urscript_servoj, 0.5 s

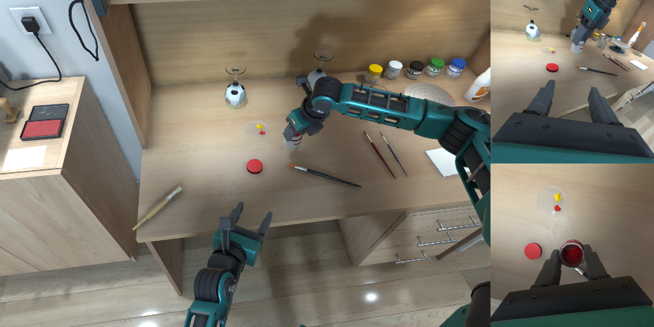R joints 63 66 -64 89 66 -77 -136, 525 -442 110, 31 -13 -94, -39 -92 0, 43. L joints 49 15 -70 88 -102 26 -26, 466 -161 109, 22 -92 -32, -97 -25 6, 62. Torso joints 141. Camera 294 125 771, 34 -48 -81, -80 -60 2
servoj([1.0991, 1.1551, -1.1087, 1.5474, 1.1503, -1.3450, -2.3650]) # right
rq_move(140) # right
servoj([0.8472, 0.2699, -1.2209, 1.5434, -1.7889, 0.4502, -0.4471]) # left
rq_move(87) # left
set_torso([0.141])

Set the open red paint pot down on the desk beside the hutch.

servoj([1.0611, 1.0692, -1.1039, 1.1679, 1.1779, -1.1788, -2.6311]) # right
rq_move(161) # right
servoj([0.8758, 0.5757, -1.0539, 1.9978, -2.2290, 0.8032, 0.2012]) # left
rq_move(1) # left
